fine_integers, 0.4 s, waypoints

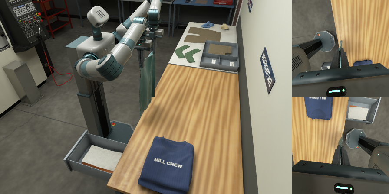R 428 -138 1323, 0 0 -100, -100 2 0, 4. L 432 100 1304, 0 0 -100, 100 -2 0, 5. Base. Camera 809 -1140 1941, -26 73 -63, 95 32 -2
42756,-13773,132336,-21996,22344,-1,384,43192,10047,130356,22404,22011,32,531,0,0,0

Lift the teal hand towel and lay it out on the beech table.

42865,-13706,132311,-22017,22358,-16,538,43305,10114,130314,22382,22025,-18,349,-4261,-4136,-24
